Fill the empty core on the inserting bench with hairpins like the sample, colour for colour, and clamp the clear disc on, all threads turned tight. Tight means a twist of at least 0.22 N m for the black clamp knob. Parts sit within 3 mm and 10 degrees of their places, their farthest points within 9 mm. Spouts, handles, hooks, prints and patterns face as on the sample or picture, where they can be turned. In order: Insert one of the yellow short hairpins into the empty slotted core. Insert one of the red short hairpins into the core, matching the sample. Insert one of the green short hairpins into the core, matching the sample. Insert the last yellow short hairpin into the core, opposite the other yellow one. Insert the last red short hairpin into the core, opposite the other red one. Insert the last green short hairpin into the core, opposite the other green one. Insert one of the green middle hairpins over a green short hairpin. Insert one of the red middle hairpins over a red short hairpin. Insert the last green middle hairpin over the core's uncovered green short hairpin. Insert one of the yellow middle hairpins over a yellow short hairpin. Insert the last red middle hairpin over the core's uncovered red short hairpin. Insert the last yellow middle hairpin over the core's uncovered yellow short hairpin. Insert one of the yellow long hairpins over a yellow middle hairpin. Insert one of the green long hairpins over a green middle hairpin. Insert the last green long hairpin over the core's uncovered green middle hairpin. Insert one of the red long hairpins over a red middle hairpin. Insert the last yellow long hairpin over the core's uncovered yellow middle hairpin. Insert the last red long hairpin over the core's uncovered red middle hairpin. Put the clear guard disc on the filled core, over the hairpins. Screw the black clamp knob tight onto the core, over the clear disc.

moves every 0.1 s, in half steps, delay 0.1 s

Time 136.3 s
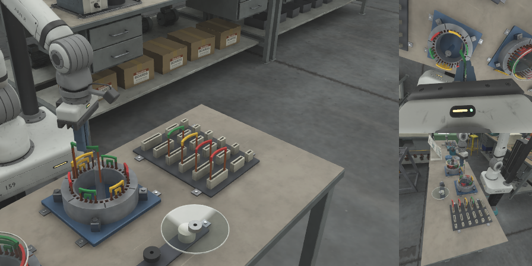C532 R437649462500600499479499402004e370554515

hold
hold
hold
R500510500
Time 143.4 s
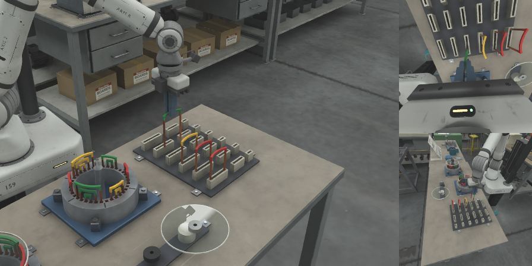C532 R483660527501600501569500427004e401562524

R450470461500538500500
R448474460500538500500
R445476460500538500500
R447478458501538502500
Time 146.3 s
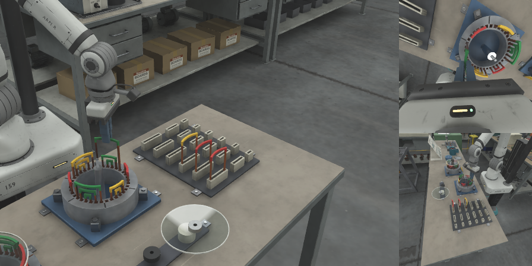C532 R443666497501600501482502402004e371554519

R500556500
R500552500
R500542500
R500524500
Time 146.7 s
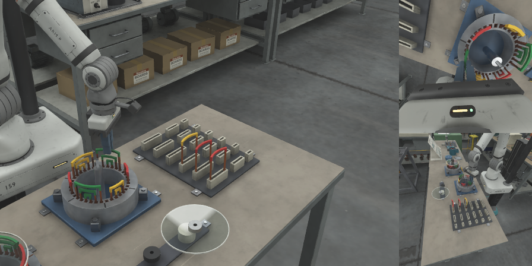C532 R444676497501600501482502402004e377555517

hold
hold
R500508500501498502515
hold
hold
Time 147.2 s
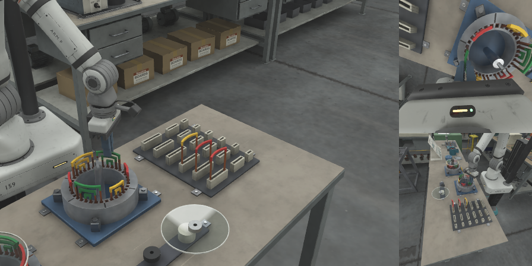C532 R444677497501600502482502402004e379555516

hold
hold
hold
R500492500
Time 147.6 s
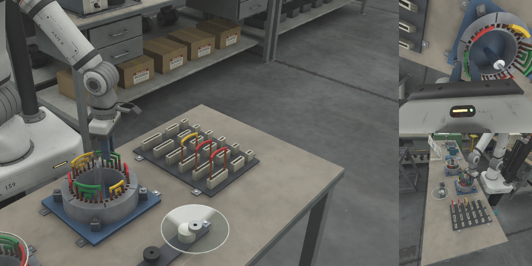C532 R444678497500600502483502402019e380555516

R500480500
R513464500500494500500
R535450502499484498500
R561450504499474498500
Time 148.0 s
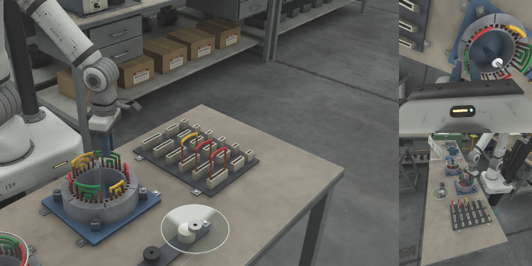C532 R444674497500600502484502401019e378555517

R579460507500468500500
R590474508500464500500
R596482509500462500500
R596486509500462500500
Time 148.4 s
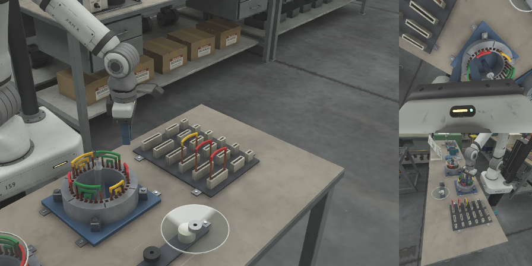C532 R459665498500600502505502400019e384556516

R596490509500462500500
R595494507499462498500
R595496507499462498500
R596498509499462498500
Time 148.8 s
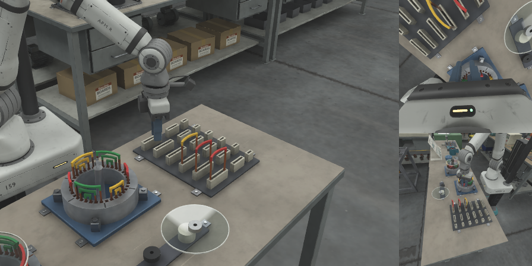C532 R479663500500600501532501405019e399561515

R596500509502462499500
R594502510502462499500
R594506510499462498500
R593512508499464498500
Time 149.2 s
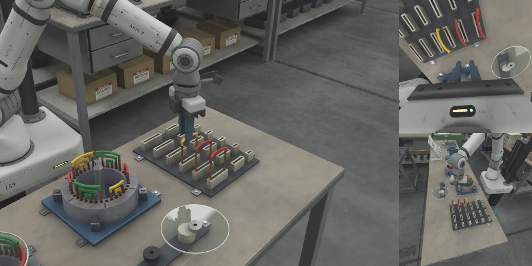C532 R496663501500600501554501416019e414569514

R586520506499466498500
R566524505500474497500
R539526504500486497500
R517518502
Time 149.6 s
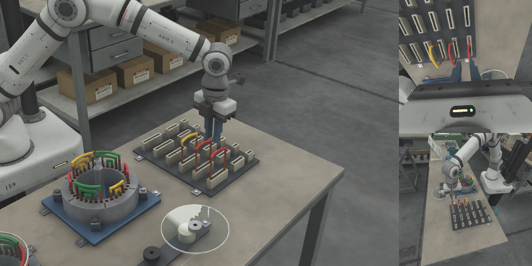C532 R515666503500600500573500432019e429580514

R506508501500500500500
hold
hold
hold
